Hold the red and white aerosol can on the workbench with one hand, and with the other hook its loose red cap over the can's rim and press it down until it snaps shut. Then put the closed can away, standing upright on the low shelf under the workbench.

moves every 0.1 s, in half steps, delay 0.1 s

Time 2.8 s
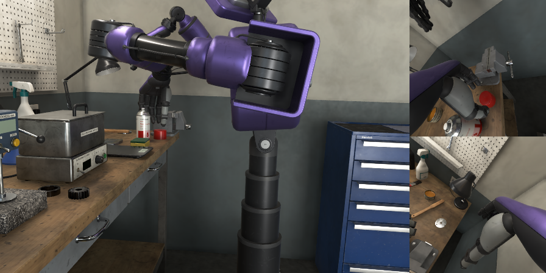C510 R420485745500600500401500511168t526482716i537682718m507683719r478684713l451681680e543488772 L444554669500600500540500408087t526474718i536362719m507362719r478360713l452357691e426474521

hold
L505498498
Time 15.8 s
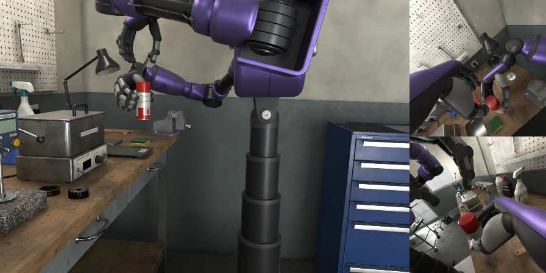C510 R426525645560550437428500431059t525539717i537623720m507624719r478618713l452621691e517523751 L426479644500600502596500473078t526470717i537366719m507367719r478366713l452362691e431438521

hold
hold
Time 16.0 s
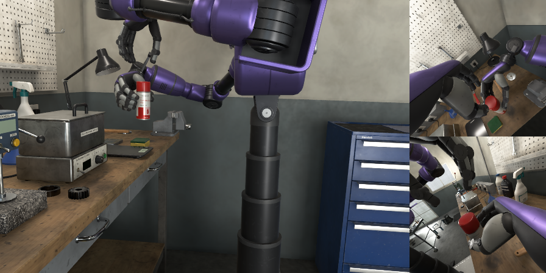C510 R426525645560550438428500431059t525539717i537623720m507624719r478618713l452621691e517525750 L426480644500600501596500473078t526470717i537366719m507367719r478366713l452362691e430441522

hold
R520496483500504500500
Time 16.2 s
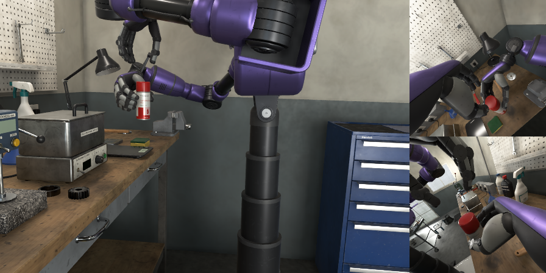C510 R426525645560550438428500430059t525539717i537623720m507624719r478618713l452621691e516526749 L426480644500600501596500473078t526470717i537366719m507367719r478366713l452362691e430441522

R539498468498508499500
R563500451496514498500
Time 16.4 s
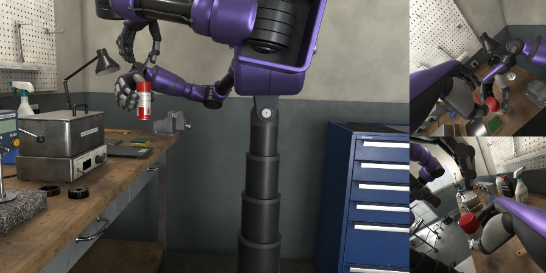C510 R427525643559550437427500432059t525539717i537623720m507624719r478618713l452621691e518525750 L426480644500600501596500473078t526470717i537366719m507367719r478366713l452362691e430441522

R578500443496518498500
R591504436497518496500
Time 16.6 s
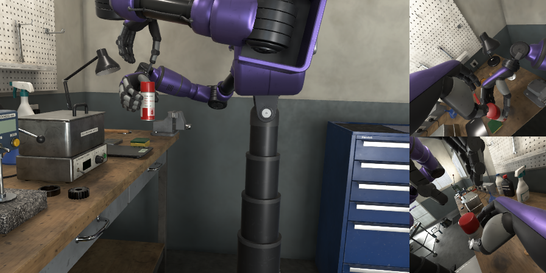C510 R434525637556549433423500436059t525539717i537623720m507624719r478618713l452621691e524526752 L426480644500600501596500473078t526470717i537366719m507367719r478366713l452362691e430441522

R594504438496518496500
R591510443492516494500e577490521
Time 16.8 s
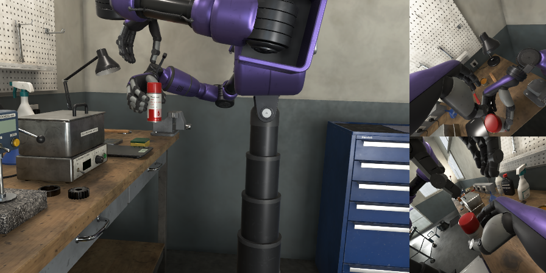C510 R443526630551548429419500441059t525539717i537623720m507624719r478618713l452621691e535524756 L426480644500600501596500473078t526470717i537366719m507367719r478366713l452362691e430441523

R591516449488512494500e570478522
R584522457487508491500e558486514
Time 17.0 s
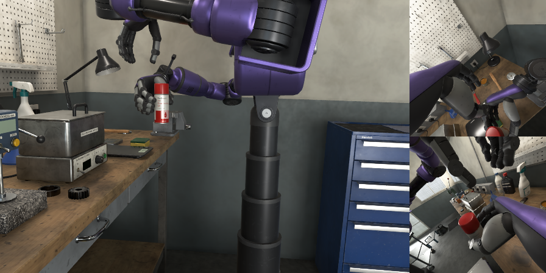C510 R452527624547546425415500447059t525539717i537623720m507624719r478618713l452621691e545521760 L426480644501600501596500473078t526470717i537366719m507367719r478366713l452362691e430441523

R581528465487506491500e550500503
R576532469487504491500
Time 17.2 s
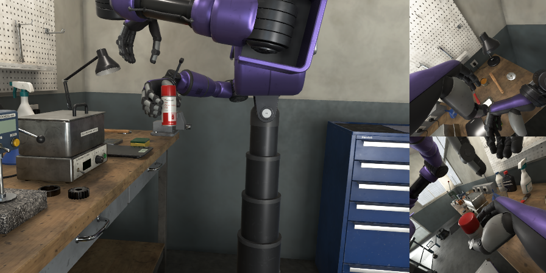C510 R460529619546541421414499450059t525539717i537623720m507624719r478618713l452621691e554516763 L426480644500600501596500473078t526470717i537366719m507367719r478366713l452362691e430441523

R572538478489502490500
R564538485491502491500
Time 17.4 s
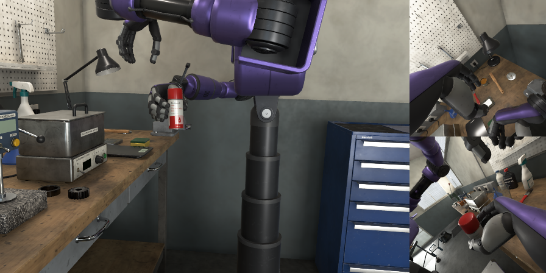C510 R468533615544537418412499452059t525539717i537623720m507624719r478618713l452621691e562514764 L426480644501600501596500473078t526470717i537366719m507367719r478366713l452362691e430441523

R560540488492502494500
R555540494494502495500
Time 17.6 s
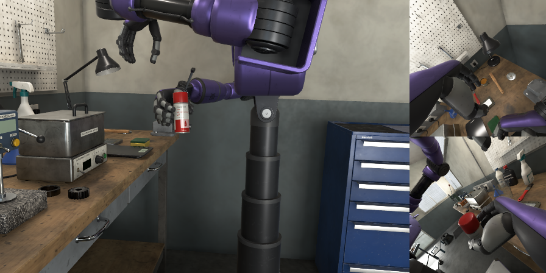C510 R474537614543533416411499454059t525539717i537623720m507624719r478618713l452621691e569513764 L426480644500600501596500473078t526470717i537366719m507367719r478366713l452362691e430441523

R549540500496502496500
R546540506497504496500
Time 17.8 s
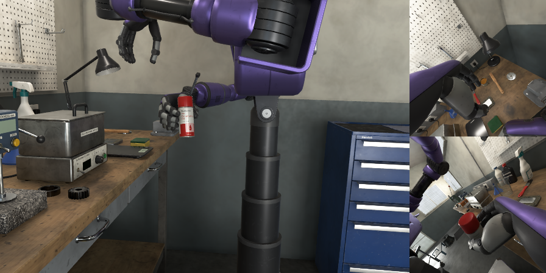C510 R479541613542531415410499456059t525539717i537623720m507624719r478618713l452621691e575513764 L426480644500600501596500473078t526470717i537366719m507367719r478366713l452362691e430441523

R546540506499504497500
R543540508501504498500
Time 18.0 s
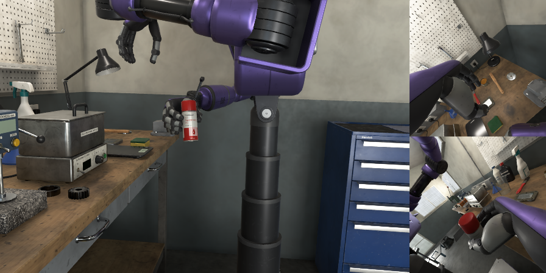C510 R483546613539530413409500459059t525539717i537623720m507624719r478618713l452621691e581511763 L426480644500600501596500473078t526470717i537366719m507367719r478366713l452362691e430441522

R537540512500504500500t504532492i499480495e528506494
R533540514502506501500e527506491
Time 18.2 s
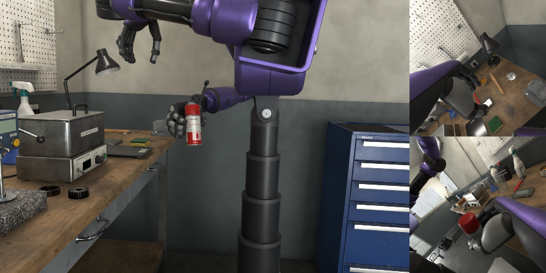C510 R486550614536530412408500462059t525539717i537623720m507624719r478618713l452621691e587510762 L426480644500600501596500473078t526470717i537366719m507367719r478366713l452362691e430441522

R533540514503506499500e529512488
R533544514503506499500e529514488
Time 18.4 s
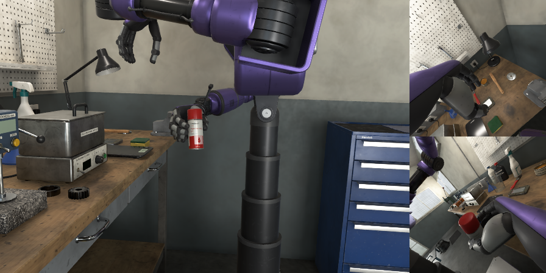C510 R489555616533531411406500466059t525539717i536623720m507624719r478618713l452621691e593508761 L426480644500600501596500473078t526470717i537366719m507367719r478366713l452362691e430441522

R532548516504508500500e525504490
R530554520505510503500e525500490
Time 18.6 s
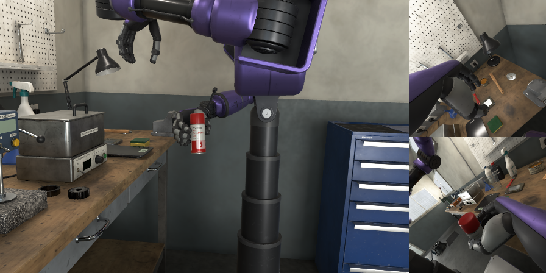C510 R492560617529532410405500470059t525539717i536623720m507624719r478618713l452621691e600508759 L426480644500600501596500473078t526470717i537366719m507367719r478366713l452362691e430441522

R529560522505512503500e533508483
R529578526506516501500e546522472
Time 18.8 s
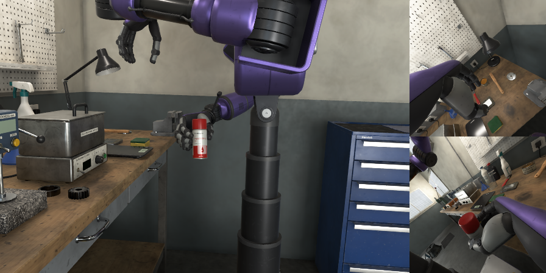C510 R494566619523535409403499475059t525539717i536623720m507624719r478618713l452621691e607507757 L426480644500600501596500473078t526470717i537366719m507367719r478366713l452362691e430441522

R522592531509520500500
R513600531509522500500
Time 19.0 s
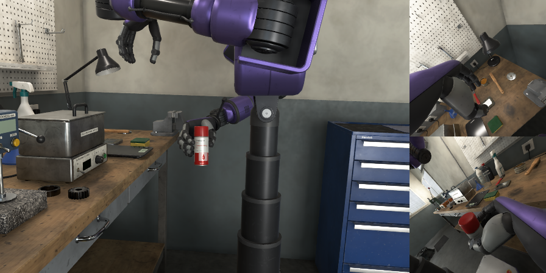C510 R496575623516537409402500483059t526539717i536623720m507624719r478618713l452621691e615508753 L426480644500600501596500473078t526470717i537366719m507367719r478366713l452362691e430441522

R502602528511522501500
R490602524509520500500e507554468
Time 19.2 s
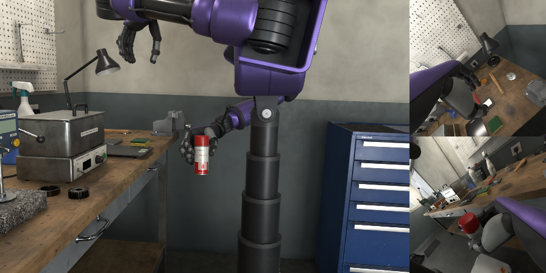C510 R497587626508540409400500492059t526539717i536623720m507624719r478618713l452621691e625512745 L426480644500600501596500473078t526470717i537366719m507367719r478366713l452362691e430441523

R479600523509520500500e491556473
R471600521510520498500e483560476
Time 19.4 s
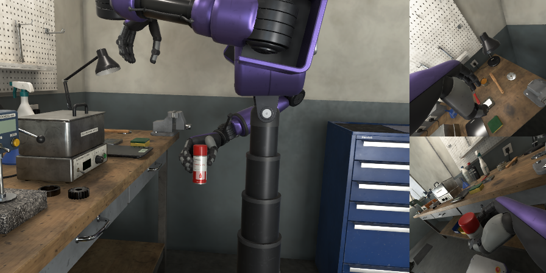C510 R494598628500542409400500499059t526539717i536623720m507624719r478618713l452621691e630518738 L426480644500600501596500473078t526470717i537366719m507367719r478366713l452362691e430441523

R468598520510520498500e480562474
R464596518509522500500e473564473
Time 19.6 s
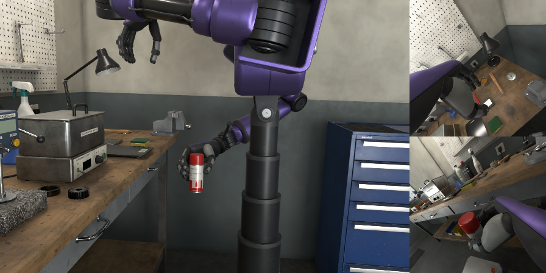C510 R491609630495544410400500506059t526539717i536623720m507624719r478618713l452621691e632526732 L426480644500600501596500473078t526470717i537366719m507367719r478366713l452362691e430441522

R460594518509522500500e472564470
R459596515510522498500
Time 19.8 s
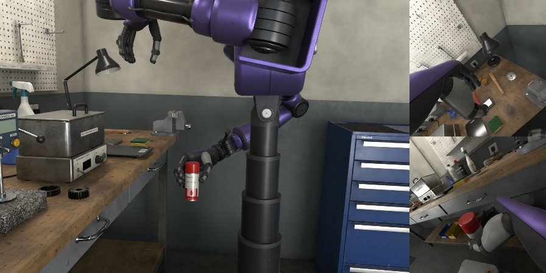C510 R486620632488545411401500513059t526539717i536623720m507624719r478618713l452621691e633534725 L426480644500600501596500473078t526470717i537366719m507367719r478366713l452362691e430441522

R456594516510522498500
R456594516508522497500
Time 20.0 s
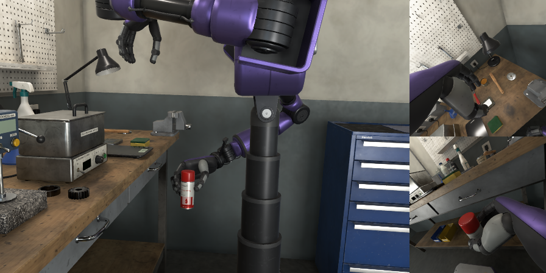C510 R481630634482546413402500520059t526539717i536623720m507624719r478618713l452621691e632542718 L426480644500600501596500473078t526470717i537366719m507367719r478366713l452362691e430441522

R453594517505524498500
R452594516507524499500e466570434 L504498500
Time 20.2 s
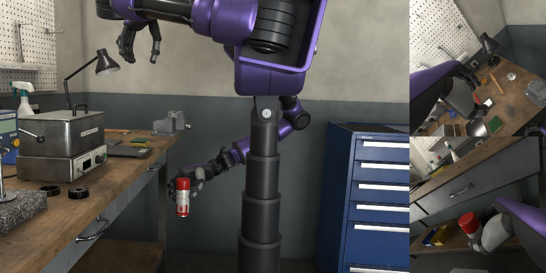C510 R475640635476547415404500527059t526539717i536623720m507624719r478618713l452621691e631550710 L426480644500600501596500473078t526470717i537366719m507367719r478366713l452362691e430441522

R452594516507524499500e460566433
R449592517506524496500e454564432
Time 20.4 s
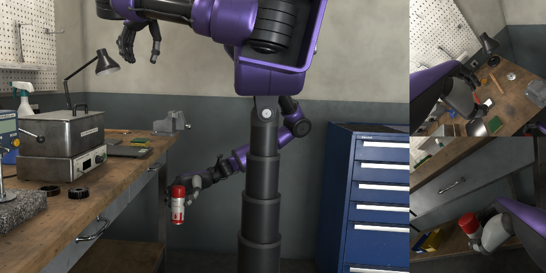C510 R469651637469547417406500535059t526539717i536623720m507624719r478618713l452621691e630558699 L426480644500600501596500473078t526470717i537366719m507367719r478366713l452362691e430441523

R447592516506524496500e447564426
R442588513505524498500e440562427
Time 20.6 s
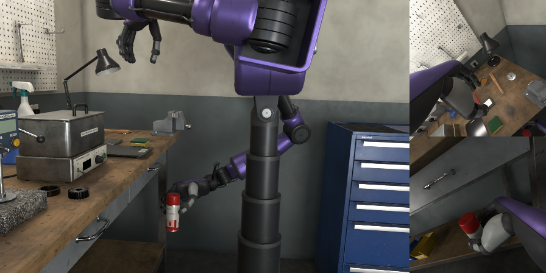C510 R463661639463547420409500542059t526539717i536623720m507624719r478618713l452621691e626565688 L426480644500600501596500473078t526470717i537366719m507367719r478366713l452362691e430441523

R438586511505522498500
R434584511506520496500
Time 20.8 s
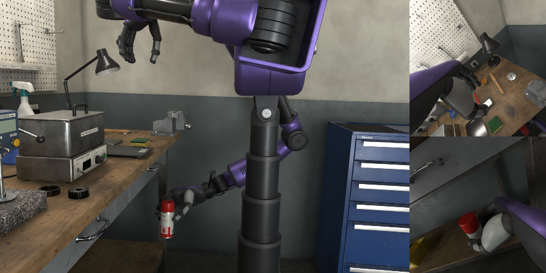C510 R456670640457546423413500548059t526539717i536623720m507624719r478618713l452621691e621572677 L426480644500600501596500473078t526470717i537366719m507367719r478366713l452362691e430441523

R432582510507520495500
R428580509507518495500
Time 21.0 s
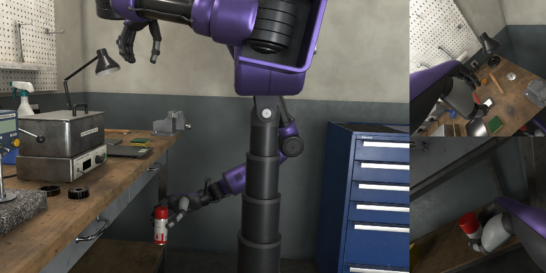C510 R449679642452546425416500554059t526539717i536623720m507624719r478618713l452621691e613579667 L426480644500600501596500473078t526470717i537366719m507367719r478366713l452362691e430441523

R428578506506516496500
R424576504506514496500e387536457
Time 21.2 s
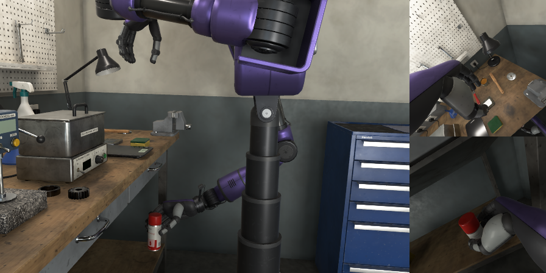C510 R441688643448547428419500558059t526539717i536623720m507624719r478618713l452621691e603584659 L426480644500600501596500473078t526470717i537366719m507367719r478366713l452362691e430441523

R424574500505512494500e383530470
R426568501
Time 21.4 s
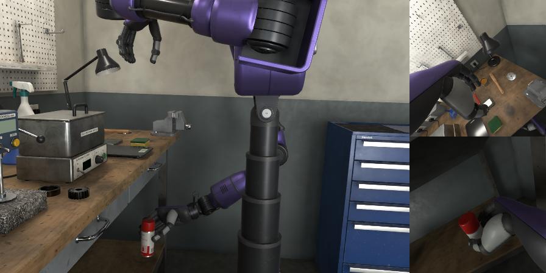C510 R432697643445546430421499561059t526539717i536623720m507624719r478618713l452621691e591588652 L426480644500600501596500473078t526470717i537366719m507367719r478366713l452362691e430441523

R436558499506506492500
R451542500
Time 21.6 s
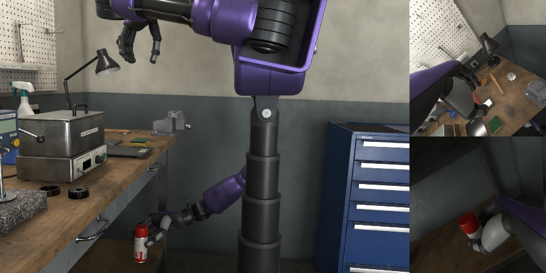C510 R424704642444546431422500563059t526539717i536623720m507624719r478618713l452621691e578590649 L426480644500600501596500473078t526470717i537366719m507367719r478366713l452362691e430441522

R471526499
R488510501
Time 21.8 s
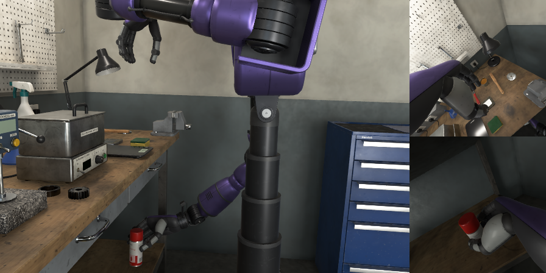C510 R419708642444547432423500563059t526539717i536623720m507624719r478618713l452621691e569591648 L426480644500600501596500473078t526470717i537366719m507367719r478366713l452362691e430441522

hold
hold
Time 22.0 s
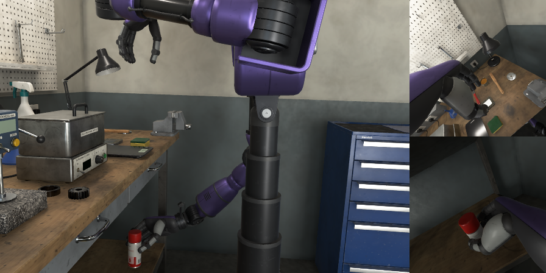C510 R418709642445549432423501563059t526539717i536623720m507624719r478618713l452621691e566592648 L426480644500600501596500473078t526470717i537366719m507367719r478366713l452362691e430441522

hold
hold
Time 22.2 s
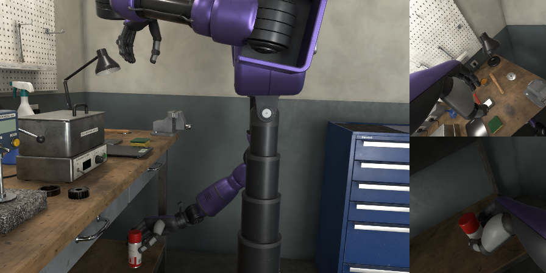C510 R419709642445550433423501564059t526539717i536623720m507624719r478618713l452621691e567592648 L426480644500600501596500473078t526470717i537366719m507367719r478366713l452362691e430441523

hold
R501496503
hold
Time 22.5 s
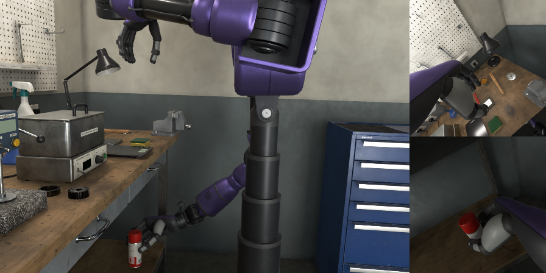C510 R419709642445550433423501564059t526539717i536623720m507624719r478618713l452621691e568592648 L426480644500600501596500473078t526470717i537366719m507367719r478366713l452362691e430441523

R499496502
hold
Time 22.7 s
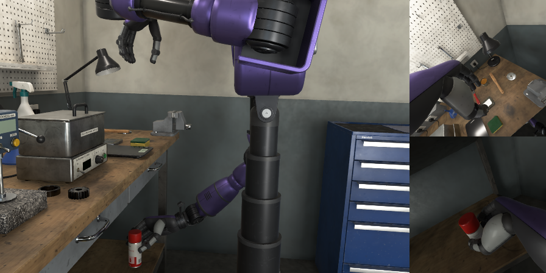C510 R419709643445550433423501564059t526539717i536623720m507624719r478618713l452621691e568592648 L426480644500600501596500473078t526470717i537366719m507367719r478366713l452362691e430441523

hold
R502506501502500501500
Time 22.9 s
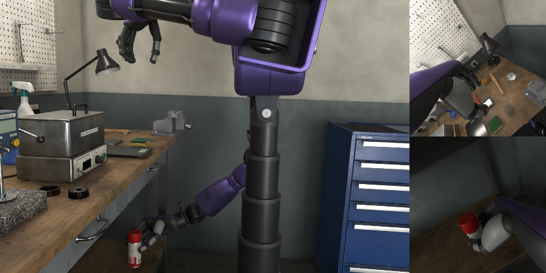C510 R418709643445550433423500564059t526539717i536623720m507624719r478618713l452621691e567592648 L426480644500600501596500473078t526470717i537366719m507367719r478366713l452362691e430441523

R502516501
R503520499 L503498499
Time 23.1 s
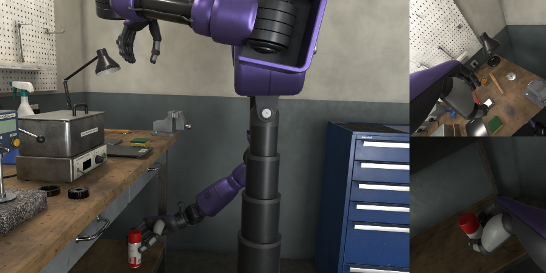C510 R418710643445550433423500564059t526539717i536623720m507624719r478618713l452621691e567592647 L426480644500600501596500473078t526470717i537366719m507367719r478366713l452362691e430441523

R503520499
R500518500
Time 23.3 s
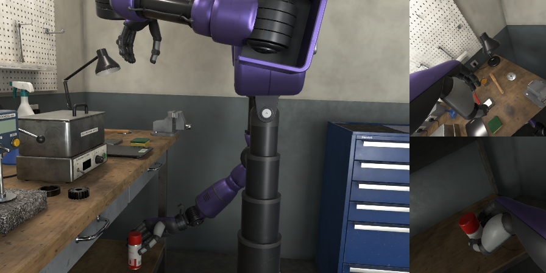C510 R418713643445550433423499564059t526539717i536623720m507624719r478618713l452621691e563592647 L426480644500600501596500473078t526470717i537366719m507367719r478366713l452362691e430441522

R500516500
R500508500
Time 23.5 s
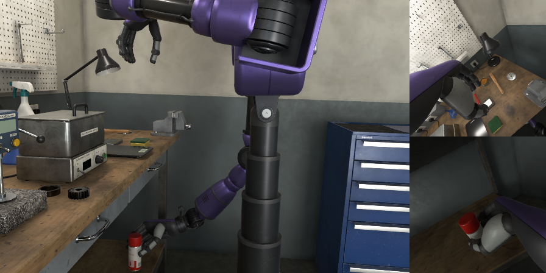C510 R418715643444550433423499564059t526539717i536623720m507624719r478618713l452621691e560592647 L426480644500600501596500473078t526470717i537366719m507367719r478366713l452362691e430441522

hold
hold
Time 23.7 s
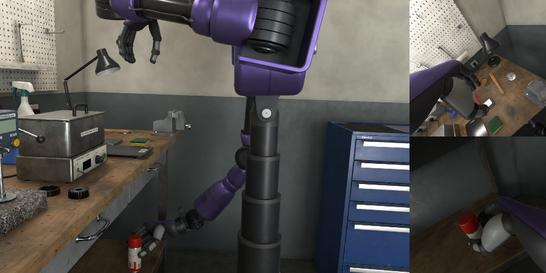C510 R418716643444549433423499564059t526539717i536623720m507624719r478618713l452621691e558592647 L426480644500600501596500473078t526470717i537366719m507367719r478366713l452362691e430441522

hold
R503500499t502524495i499484496m501493498
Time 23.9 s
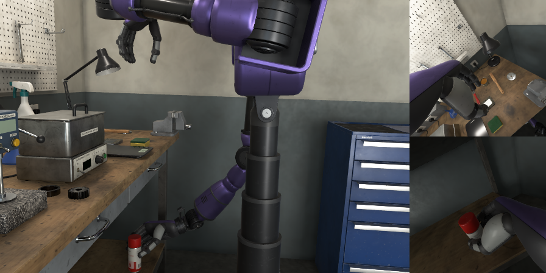C510 R418716643445550433423500564059t526539717i536623720m507624719r478618713l452621691e558592647 L426480644500600501596500473078t526470717i537366719m507367719r478366713l452362691e430441522

Rt501508499i500495499m500498500
Rt500499500i500501500m500501500r500501500l500501500
